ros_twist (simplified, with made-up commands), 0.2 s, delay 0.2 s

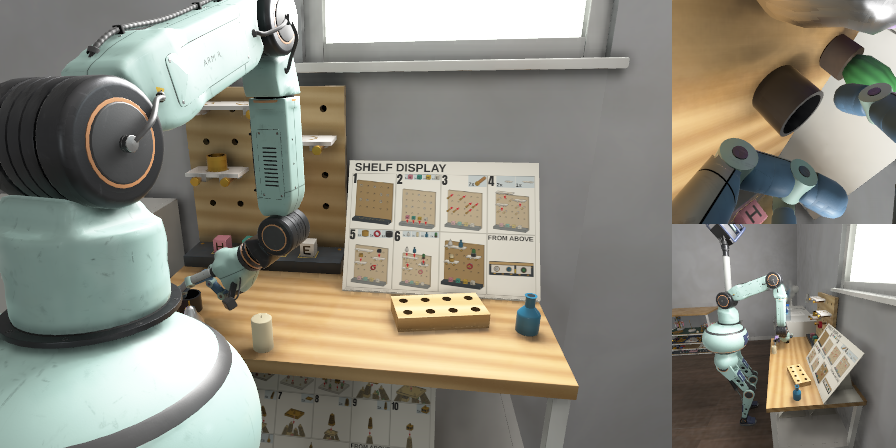R 406 100 45, 18 76 -63, 13 62 78, 63, tips 0 29 102, 39 22 147, -39 22 147. Base. Camera -424 -311 502, 93 15 -33, 15 -99 -2

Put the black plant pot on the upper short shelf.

twist: {linear: {x: 0.013, y: 0.048, z: -0.059}, angular: {x: 0.00, y: 0.00, z: 0.00}}
gripper: {position: 0.064}
thumb: {thumb_x: 0.000, thumb_y: 0.000, thumb_z: 0.000}
index: {index_x: 0.000, index_y: 0.000, index_z: 0.000}
middle: {middle_x: 0.000, middle_y: 0.000, middle_z: 0.000}
cmd_vel: {linear: {x: 0.000, y: 0.000}, angular: {z: 0.00}}
